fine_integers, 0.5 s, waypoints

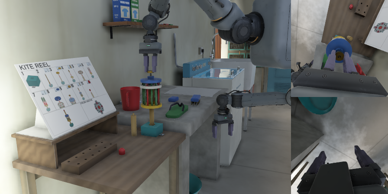R 389 51 598, 0 0 -100, 0 -100 0, 94. L 288 519 1013, -6 5 -100, 61 79 0, 27. Base. Camera -897 925 1147, 93 -30 -21, -31 -95 -3
38851,5139,59822,31409,0,11,9400,28764,51874,101271,-9821,-29027,-422,2673,0,0,0

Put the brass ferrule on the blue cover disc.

38862,5147,59853,31409,0,11,9400,28766,51854,100058,-9821,-29028,-428,0,-21,1,4
